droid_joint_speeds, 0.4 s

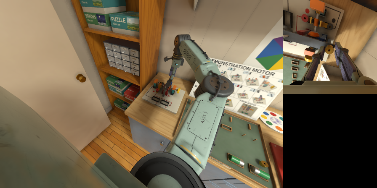R joints 14 100 -86 54 96 -99 114, 869 154 133, 0 0 -100, 95 30 0, 30. Torso joints 612. Base. Camera 225 42 562, 59 36 -72, 52 -85 0

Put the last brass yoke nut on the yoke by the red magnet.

[0.00, 0.04, 0.03, -0.02, 0.01, -0.05, -0.01, 0.75, 0.000, 0.000, 0.000, 0.000]
